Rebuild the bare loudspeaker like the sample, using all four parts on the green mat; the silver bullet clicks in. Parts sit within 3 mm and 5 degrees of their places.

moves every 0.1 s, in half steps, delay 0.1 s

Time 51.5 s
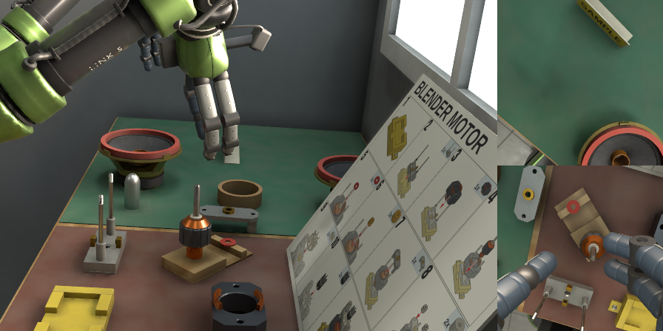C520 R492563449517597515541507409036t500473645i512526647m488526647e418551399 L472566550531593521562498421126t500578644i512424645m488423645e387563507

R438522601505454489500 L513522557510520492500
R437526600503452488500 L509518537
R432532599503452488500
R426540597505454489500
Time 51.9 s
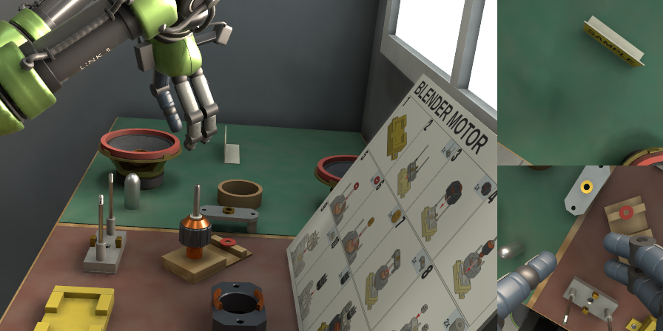C520 R483567466518596521563505423036t500473645i512526647m488526647e415552405 L474569559537590522553499415126t500578644i512424645m488423645e389562511

R423548595505456489500
R421554587505458489500
R423556576505462489500 L497498498
R435552558503470492500
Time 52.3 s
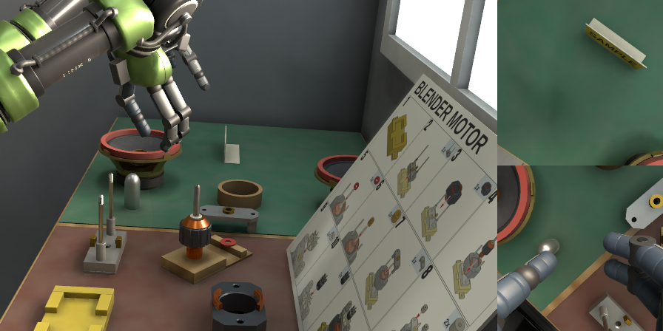C520 R469576483518594528582501442036t500473645i512526647m488526647e407554410 L474569559537590522553500415126t500578644i512424645m488423645e389562512

R450540544503478495500
R467526524
hold
hold
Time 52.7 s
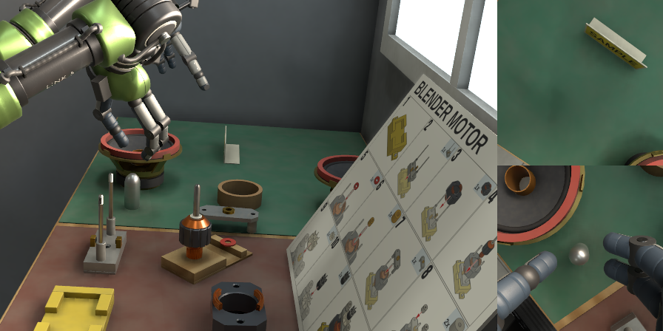C520 R463581488518594531587500450036t500473645i512526647m488526647e404555411 L474569559537590522553500415126t500578644i512424645m488423645e389562511

R497500501501498498500
hold
hold
R498498496500500500500
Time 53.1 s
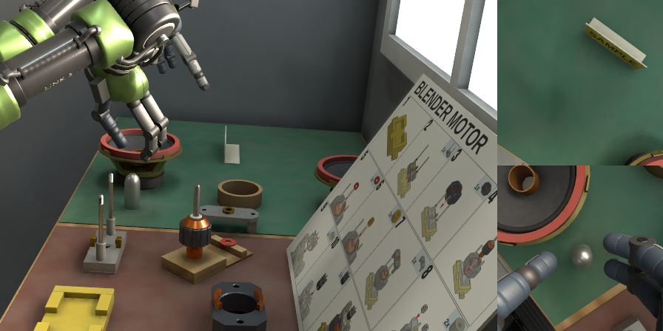C520 R463581489518593531587500451036t500473645i512526647m488526647e404555411 L474569559537590522553500415126t500578644i512424645m488423645e389562511

R498498496
hold
hold
R498498496 L499496497
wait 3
R494522494 L497498498
R491544492
